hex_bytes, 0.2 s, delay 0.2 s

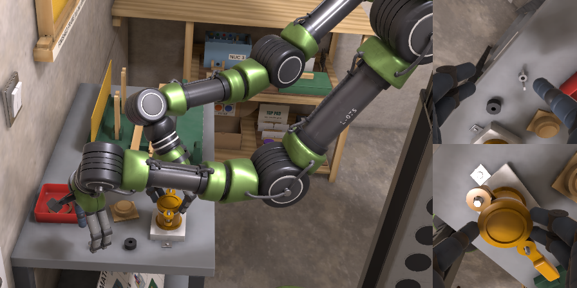R -37 837 976, 1 100 3, -82 0 57, 52, tips 0 -35 146, 12 34 146, -12 33 146. L -197 844 865, 0 100 0, -58 0 82, 62, tips 0 40 146, 12 -39 146, -12 -39 147. Base. Camera 920, 5 57 82, 100 -8 0

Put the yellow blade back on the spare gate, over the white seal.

7FE7FA7FB800800800B59800800800800800800800800800800800800800800800839800800800800800800800800800800800800
